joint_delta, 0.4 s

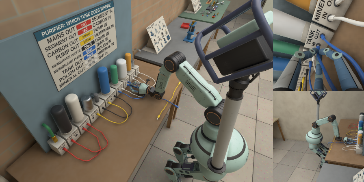R joints 17 47 113 -19 -74 -166, 621 -130 848, 99 1 -14, -14 14 -98, 3, tips 0 -10 148, 7 6 146, -7 6 146. Torso joints 204. Base. Camera 48 754 1766, 37 -63 -68, -86 -51 0

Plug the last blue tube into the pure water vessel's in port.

R492506476505531501497t500506497i497497498m503496498 B500500500
